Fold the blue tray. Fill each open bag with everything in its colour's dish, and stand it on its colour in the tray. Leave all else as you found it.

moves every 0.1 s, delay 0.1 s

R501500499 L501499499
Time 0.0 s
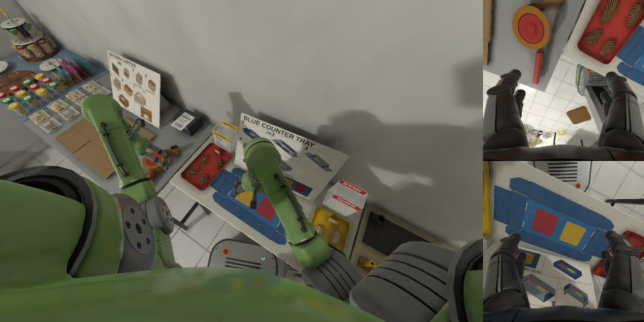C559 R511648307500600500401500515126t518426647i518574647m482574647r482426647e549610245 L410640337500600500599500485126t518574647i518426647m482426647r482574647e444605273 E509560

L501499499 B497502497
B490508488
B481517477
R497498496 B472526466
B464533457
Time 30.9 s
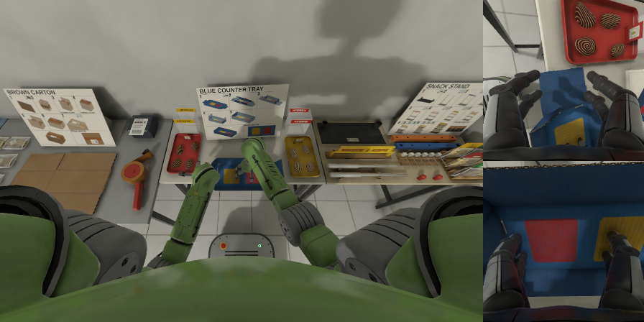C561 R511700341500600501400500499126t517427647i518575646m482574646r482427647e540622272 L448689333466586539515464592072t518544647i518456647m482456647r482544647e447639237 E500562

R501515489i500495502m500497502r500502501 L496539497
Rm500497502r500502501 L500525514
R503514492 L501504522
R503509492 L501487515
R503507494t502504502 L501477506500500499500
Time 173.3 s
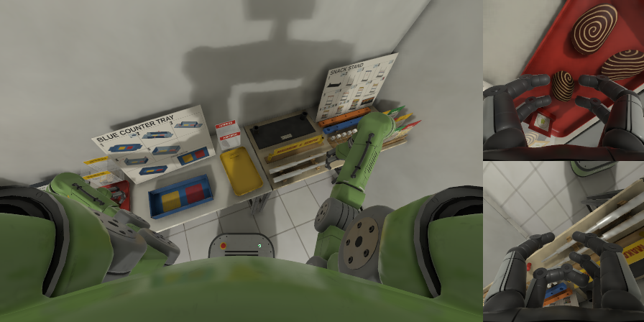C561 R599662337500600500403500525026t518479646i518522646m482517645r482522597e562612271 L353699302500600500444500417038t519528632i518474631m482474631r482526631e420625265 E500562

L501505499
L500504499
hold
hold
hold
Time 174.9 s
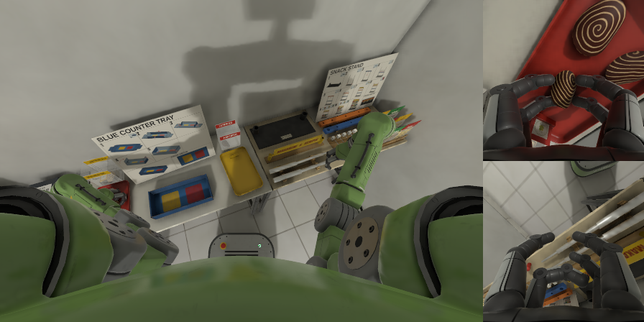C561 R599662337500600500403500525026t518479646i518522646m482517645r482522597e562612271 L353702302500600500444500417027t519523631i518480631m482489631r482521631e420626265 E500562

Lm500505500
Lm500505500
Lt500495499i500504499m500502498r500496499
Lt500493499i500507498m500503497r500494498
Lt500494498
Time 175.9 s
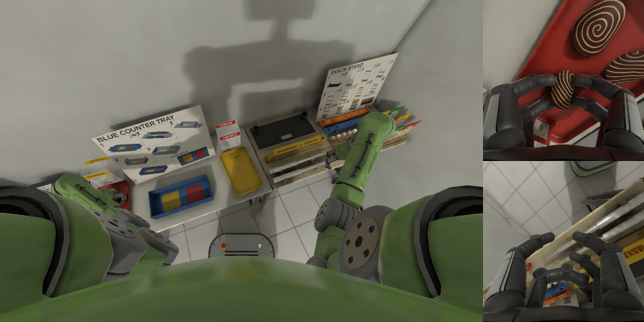C561 R599662337500600500403500525026t518479646i518522646m482517645r482522597e562612271 L353702302500600500444500417023t519520631i518481630m482496629r482518630e420626265 E500562

L501497499
L500494499
L500491499
L500486499i500506498
L500482499
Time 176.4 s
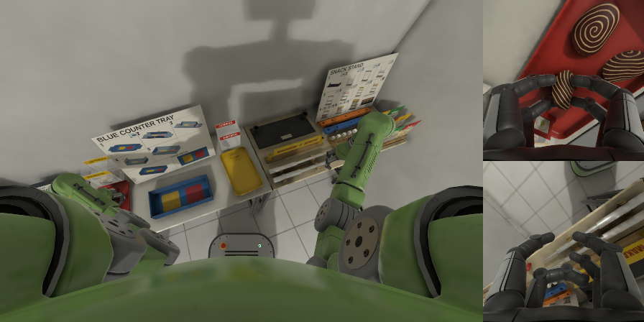C561 R599662337500600500403500525026t518479646i518522646m482517645r482522597e562612271 L353699302500600500444500417019t519517629i518482630m482497629r482518630e420625265 E500562

L500484499i500505498
L501493499
Lt500499500
hold
L500499499
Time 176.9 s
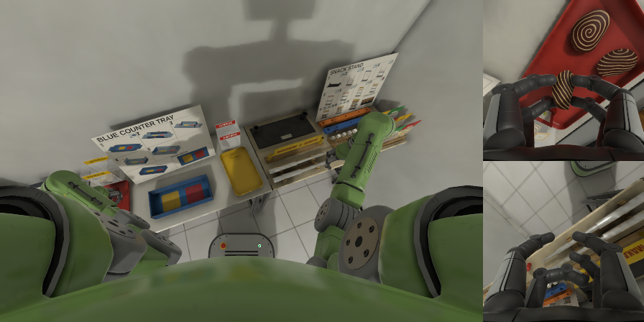C561 R599662337500600500403500525026t518479646i518522646m482517645r482522597e562612271 L353695302500600500444500417019t519517629i518482630m482497629r482518630e421624265 E500562

hold
hold
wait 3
L504487501i500505497
L509472503500501500500
L516458507500504500500
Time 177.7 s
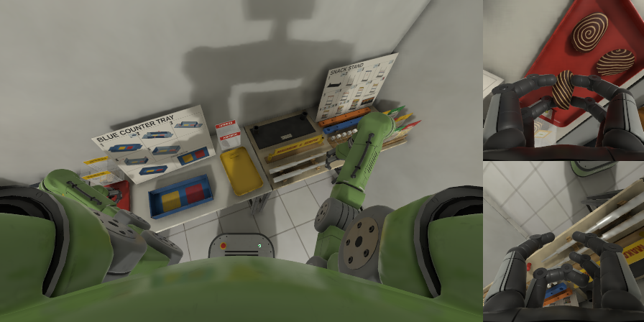C561 R599662337500600500403500525026t518479646i518522646m482517645r482522597e562612271 L354691302500600500444500417019t519517629i518482630m482497629r482518630e421624265 E500562

L522453512500508500500
L528464521500518500500
L533481528500528499500m500499500
Re500499500 L538493534499533499500e512504507
L543497536500531499500m500501499
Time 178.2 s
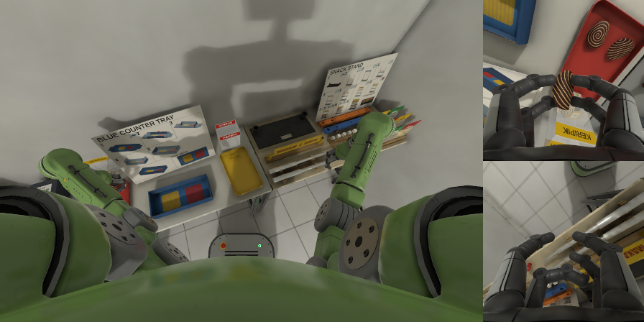C561 R599662337500600500403500525026t518479646i518522646m482517645r482522597e562612271 L368674313499600500421500438019t519517629i518482630m482497629r482518630e428620265 E500562

L553497533500523499500
L562494530500515499500
L567493526
L567492524
L567492524
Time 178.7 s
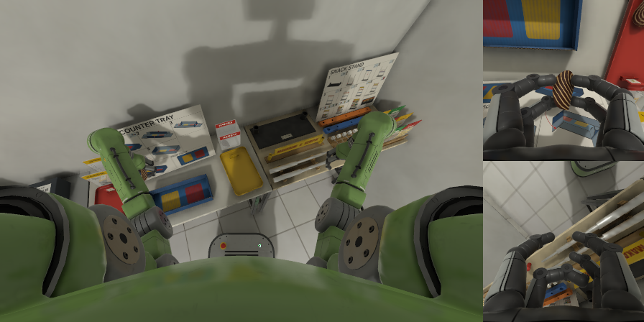C561 R599662337500600500403500525026t518479646i518522646m482517645r482522597e562611271 L398671330499600500406499465019t519517629i518483630m482497629r482518630e439620266 E500562

L567492524
L567493524
L567493524m500501499
L567492524
L568492524
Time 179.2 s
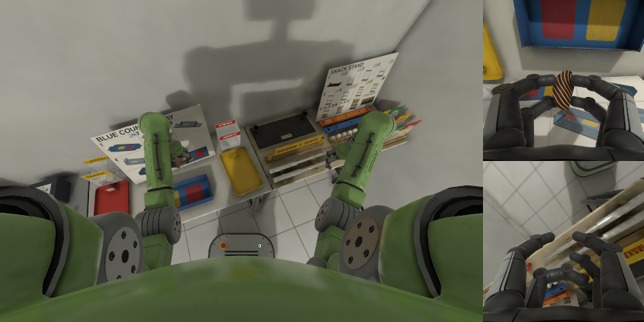C561 R599662337500600500403500525026t518479646i518522646m482517645r482522597e562611271 L437667344499600500406499465019t519517629i518483630m482497628r482518630e448615269 E500562

L568492524
L567492524
L566492526
L562492529
L551493538
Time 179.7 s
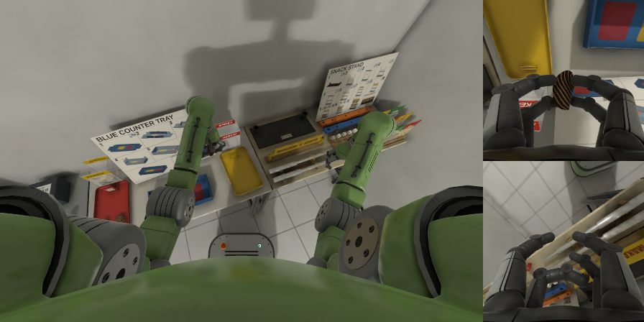C561 R599662337500600500403500525026t518479646i518522646m482517645r482522597e561611271 L468664357499600499406499465019t519517629i518483630m482497628r482518630e455611280 E500562

L537495548m500501499
L520496555
L507498556
L500504550502500499500
L498511540
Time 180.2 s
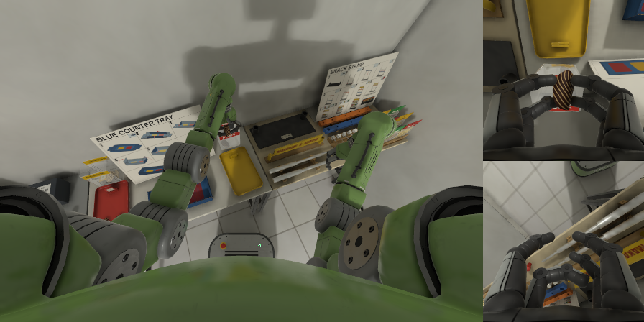C561 R599662337500600500403500525026t518479646i518522646m482517645r482522597e561611270 L482664385500600498406499465018t519517629i518483630m482497628r482518630e464597310 E500562

L497518523
L498520508
L498514500
hold
Li500504499
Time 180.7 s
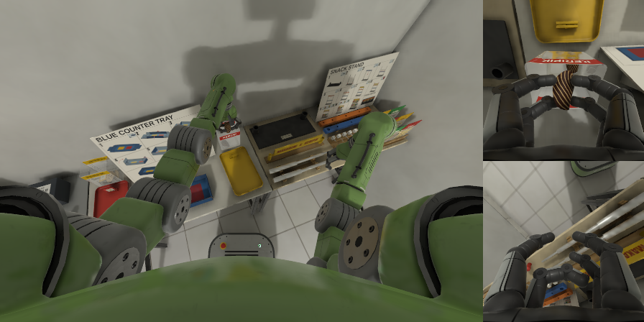C561 R599662337500600500403500525026t518479646i518522646m482517645r482522597e561611270 L481671391500600500406500465018t519517629i518483630m482497628r482518630e465596317 E500562

hold
hold
Li500505498m500501499
hold
L498499498
hold
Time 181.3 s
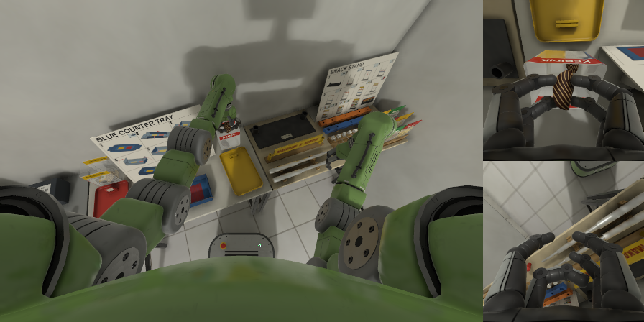C561 R599662337500600500403500525026t518479646i518522646m482517645r482522597e561611270 L481671392500600500406500465018t519517629i518483630m482497628r482518630e465596316 E500562

hold
hold
Li500502499r500498499
Lt500500499i500501500m500501500r500499500
Lt500501500i500499500m500499500r500501500
L499498499t500502500i500498500m500498500r500502500
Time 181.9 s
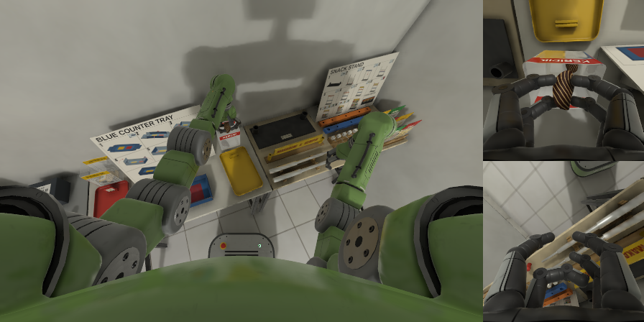C561 R599662337500600500403500525026t518479646i518522646m482517645r482522597e561611270 L481671392500600500406500465019t519517629i518482630m482497628r482518630e465597316 E500562

L499496499t500503501i500498500m500497500r500502500
L499493498t500505501i500495500m500492501r500505500
L499485498t500509501i500490500m500481502r500510500
Re501499501 L500479495t500513502i500485504m500475502r500515505e500500496
L502479477t500514507i500484511m500474508r500515511
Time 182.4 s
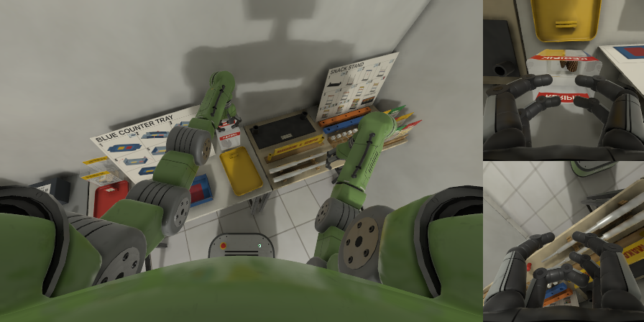C561 R599662337500600500403500525026t518479646i518522646m482517645r482522597e561611270 L481667391500600501406500465034t519525630i518475630m482485630r482526630e465596316 E500562

L502485455t500509506i500490508r500510509
L499492440i500497502r500503502
L493497435
L474503440
L454507450
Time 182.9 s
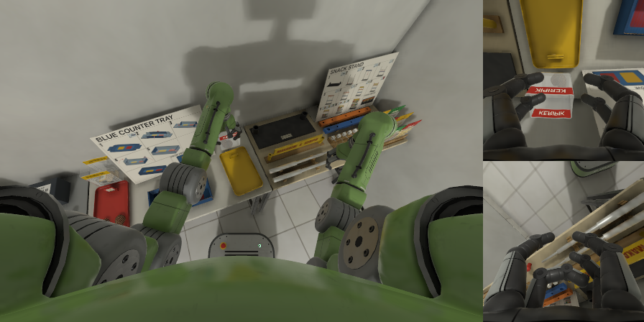C561 R599662337499600500403499525026t518479646i518522646m482517645r482522597e561611271 L480661366500600502406501465057t519536637i518464637m482463637r482537638e462606294 E500562

L438510461
L431510470
L428510473t500501501
L428509473
L428509473
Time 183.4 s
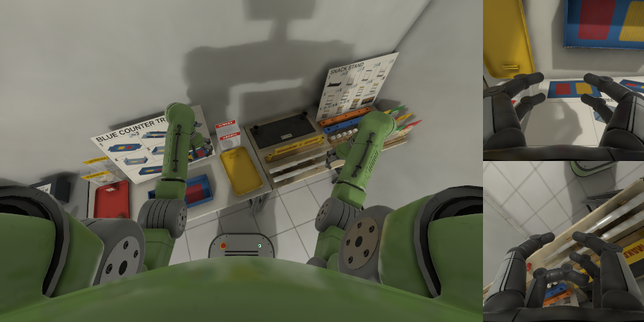C561 R599662337499600500403500525026t518479646i518522646m482517645r482522597e562611271 L443666347501600501406501465057t519537638i518464637m482463637r482537637e449614270 E500562

L429509473
L429510473
L428510473
L428509473
L429509473
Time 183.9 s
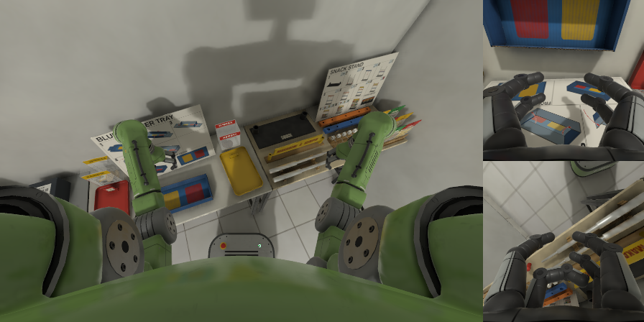C561 R599662337499600500403500525026t518479646i518522646m482517645r482522597e562611271 L410670334501600501406501465058t519537638i518464637m482463637r482537637e443616265 E500562

L430509469
L433508464500499502500
L445507452500496502500
L459506439500494501500
L474504429499492501500
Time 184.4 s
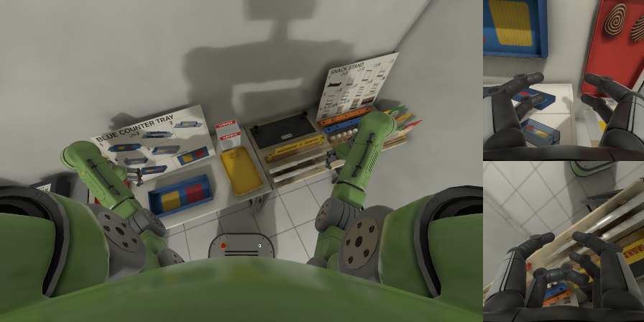C561 R599662337500600500403500525026t518479646i518522646m482517645r482522597e562611271 L378674314501600501408501462058t519537638i518464637m482463637r482537637e435619264 E500562

L484505427499491501500
L486518437499493501500
L484533452499495501500
L484538472499497501500
L486534486
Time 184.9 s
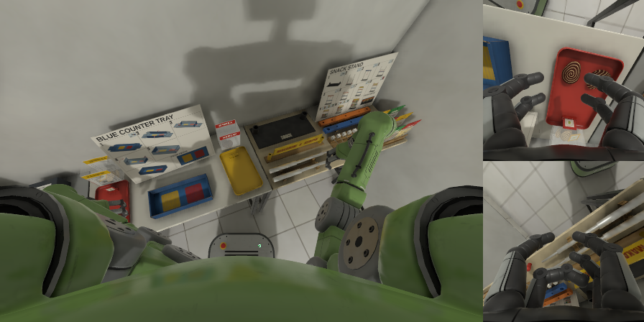C561 R599662337499600500403499525026t518479646i518522646m482517645r482522597e561611272 L368684284501600501413501451058t519537638i518463637m482463637r482537637e438623254 E500562

L491520495
L497508498
hold
hold
hold
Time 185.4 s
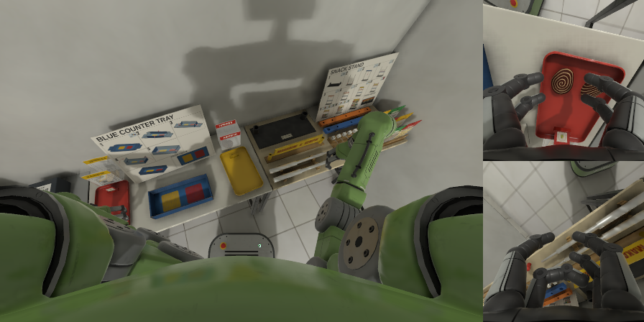C561 R599662337500600500403500525026t518479646i518522646m482517645r482522597e562611271 L365691282500600500413500451058t519537638i518463637m482463637r482537637e437626254 E500562

L500500499
hold
L501501499
hold
hold
hold
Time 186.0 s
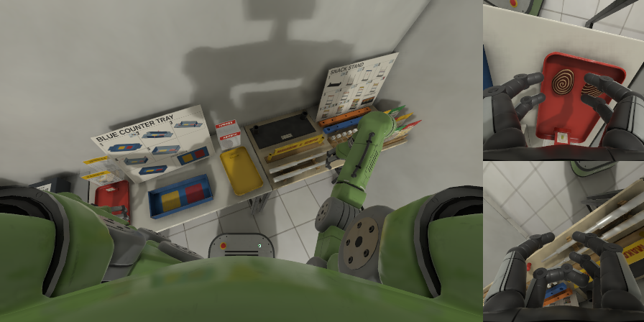C561 R599662337500600500403500525026t518479646i518522646m482517645r482522597e562611271 L366692282500600500413500451058t519537638i518463637m482463637r482537637e437626254 E500562

Lm500501501r500499501
hold
hold
Lm500502501r500498501
hold
hold
Lm500502501r500498501
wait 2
L502499496497495497500m500502501r500498501
L505499493493490494500
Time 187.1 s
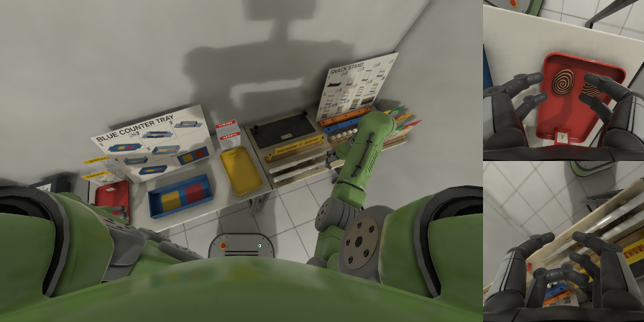C561 R599662337500600500403500525026t518479646i518522646m482517645r482522597e562611271 L366692282500600500413500450058t519537638i518463637m482467639r482534640e437626254 E500562

L508498491490486491500
L511499489487483488500m500502501r500498501
L511498488486481487500
L510500488487481488500
L508505491490486491500m500502501r500498501
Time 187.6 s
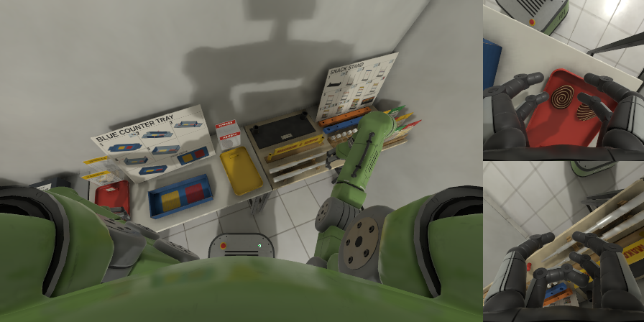C561 R599662337500600500403500525026t518479646i518522646m482517645r482522597e562611271 L371691276522596482432502427058t519537638i518463637m482469641r482531641e427620259 E500562

L504510494494492495500
L502510497
L501506499m500502501r500498501
L502505499r500500501
L501504499500500499500
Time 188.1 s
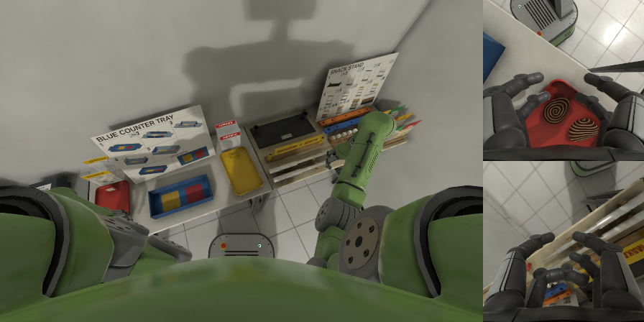C561 R599662337500600500403500525026t518479646i518522646m482517645r482522597e562611271 L373694275530593478441500420058t519537638i518463637m482471642r482527641e424620260 E500562

L497504505m500502500
L491503512m500501501
L487501515m500501501
L486499516
L487498516
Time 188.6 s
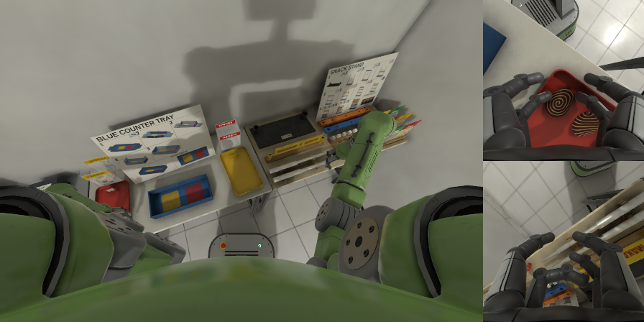C561 R599662337500600500403500525026t518479646i518522646m482517645r482522597e562611271 L370695279531592477441500420058t519537638i518463637m482473643r482528642e419619263 E500562

L487498516
L487499516
L488499514501500501500
L495496506502500502500
L501493499503500503500
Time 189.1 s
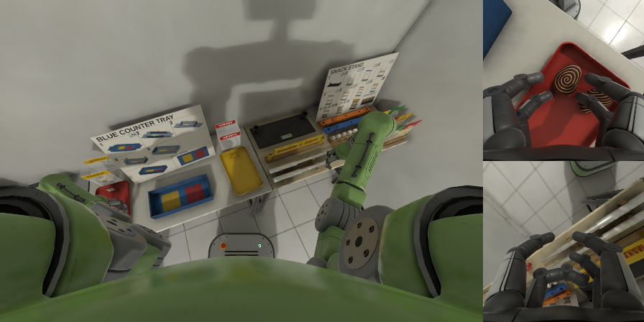C561 R599662337500600500403500525026t518479646i518522646m482517645r482522597e562611271 L362695287531593478441500420058t519537638i518463637m482474643r482528642e410616269 E500562

L503494496502500503500
hold
hold
hold
L501498500503506502500t500500499i500502496m500487497r500510497
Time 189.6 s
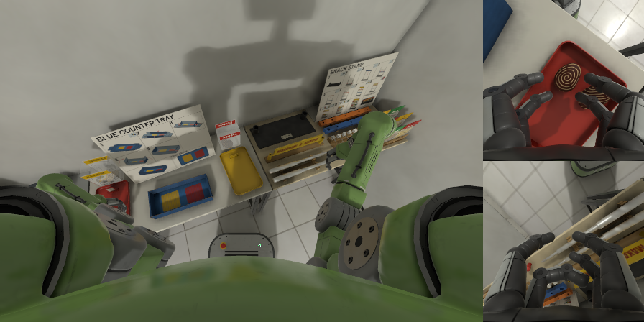C561 R599662337500600500403500525026t518479646i518522646m482517645r482522597e562611271 L362693287527594480441500420058t519537638i518463637m482474643r482528642e412617267 E500562

L501496500506513504500t500497495i500505493m500493489r500505489
L498495503509521506500m500498488r500501489
L494495507512527508500i500504497m500499494r500500494
L488498514514530509500t500499498m500501496r500498497
L483502519513529509500t500498498r500499499
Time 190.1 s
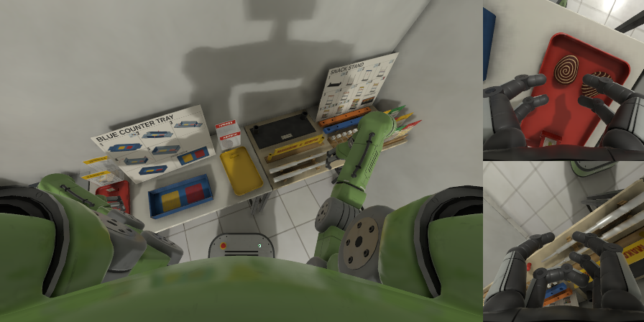C561 R599662337500600500403500525026t518479646i518522646m482517645r482522597e562611271 L361692289514598486420503440049t519534633i518469631m482469632r482531631e420621264 E500562

L484503517510523508500t500497498
L488502512508516506500t500499501i500502500r500498500
L495501506505509503500t500498501i500505499m500504499r500495499
L499499501502503501500t500501500i500501500m500501500r500499500
L501499499t500498498i500503499m500504499r500497499
